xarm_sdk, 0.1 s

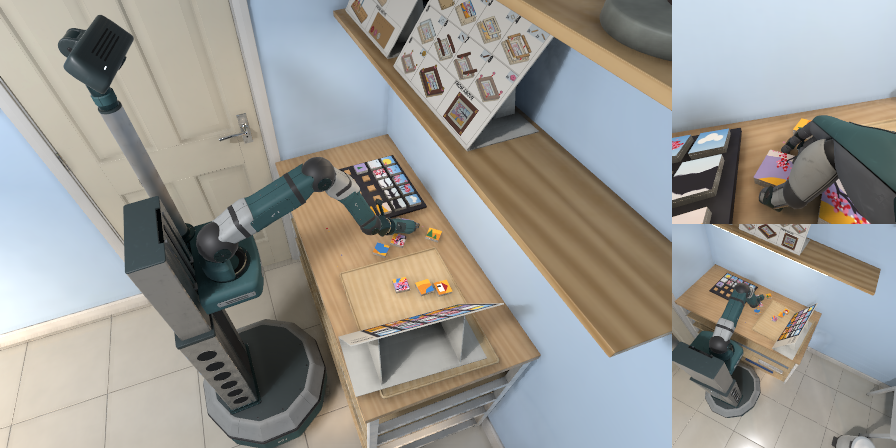R 733 100 14, 40 54 -74, 80 -60 0, 37, tips 15 11 125, 16 82 126, 6 44 74. Base. Camera 178 -784 1227, 19 62 -76, 93 -35 -6
arm.set_servo_cartesian([732.6, 100.2, 14.3, 180.0, -42.6, 53.5])
arm.set_gripper_position(327)
arm.move_thumb(15.1, 10.9, 124.5)
arm.move_index(15.6, 82.1, 125.5)
arm.move_middle(6.4, 43.7, 73.8)
base.move(0.0, 0.0, 0.0)

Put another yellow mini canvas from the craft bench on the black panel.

arm.set_servo_cartesian([732.7, 100.1, 14.7, 180.0, -42.7, 53.5])
arm.set_gripper_position(269)
arm.move_thumb(15.1, 15.9, 124.5)
arm.move_index(15.6, 77.1, 125.5)
arm.move_middle(6.4, 43.7, 73.9)
base.move(0.1, 0.0, 0.0)
